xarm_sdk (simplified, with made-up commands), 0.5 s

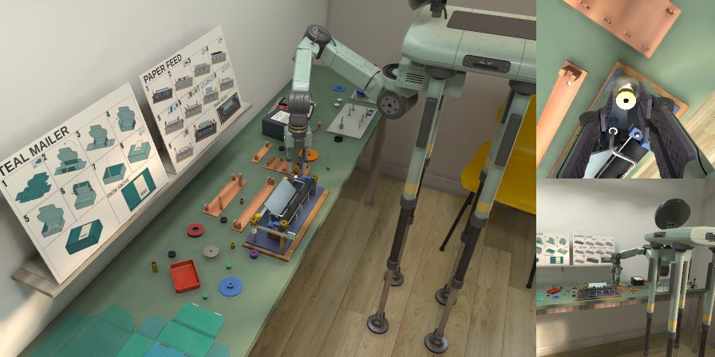R 476 300 870, 1 0 -100, -85 -53 0, 30. Base. Camera -6 1540 1826, 34 -72 -61, -90 -43 0
arm.set_servo_cartesian([476.0, 300.1, 870.1, -179.7, -0.2, -58.1])
arm.set_gripper_position(212)
base.move(0.0, 0.0, 0.0)

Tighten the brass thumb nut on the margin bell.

arm.set_servo_cartesian([459.3, 316.6, 921.9, -179.7, -0.2, -49.6])
arm.set_gripper_position(354)
